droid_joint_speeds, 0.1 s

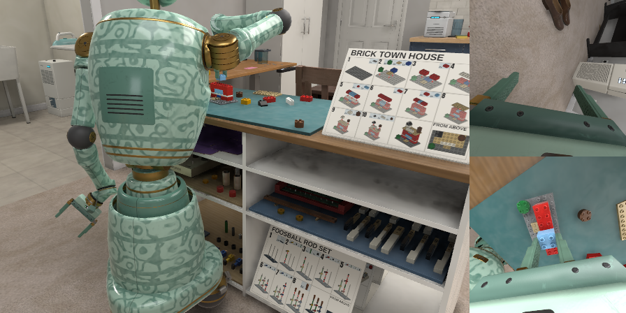R joints 128 34 -101 109 139 -104 53, 500 -130 904, -1 -1 -100, 78 -62 0, 30. L joints -14 0 3 63 114 81 17, 18 392 361, -43 63 -64, -4 70 72, 110. Torso joints 162. Base. Camera -1089 -561 1148, 91 21 -36, 22 -97 -1

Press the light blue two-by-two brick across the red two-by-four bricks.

[0.00, 0.00, 0.00, 0.00, 0.00, 0.00, 0.00, 0.99, 0.00, 0.00, 0.00, 0.00, 0.00, 0.00, 0.00, 0.00, 0.000, 0.000, 0.000, 0.00]
